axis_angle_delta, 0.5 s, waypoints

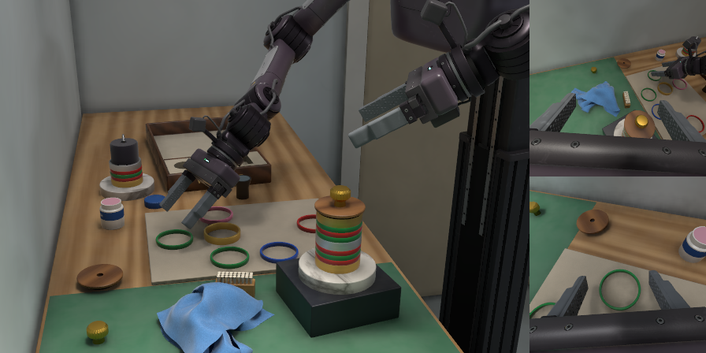R 615 -38 66, 74 13 -66, 17 -99 0, 82. L 458 333 323, 67 -51 -54, -61 -79 -1, 110. Base. Camera 922 1054 587, -37 -85 -37, -91 40 0

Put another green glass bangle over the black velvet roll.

right position: 0.7 0.1 -4.1
left position: 0.0 0.0 0.0; rotation: 0.60 0.80 0.04 0.1
base: 0.0 0.0 0.0
